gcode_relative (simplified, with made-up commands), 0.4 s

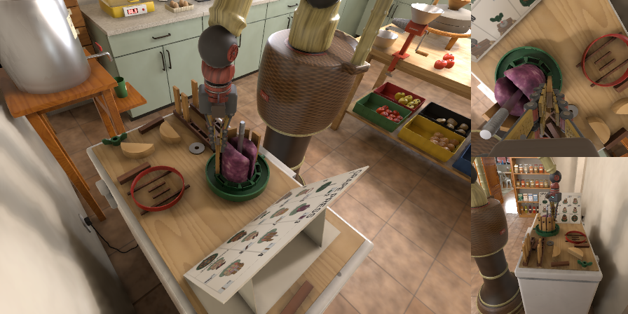R 527 243 178, -1 0 -100, 92 -39 -1, 11. Base. Camera 746 709 674, -35 -58 -73, -89 46 6

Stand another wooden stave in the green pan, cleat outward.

G91 G1 X-0.5 Y-0.4 Z-3.5 A0.0 B0.0 C0.0 S26.2
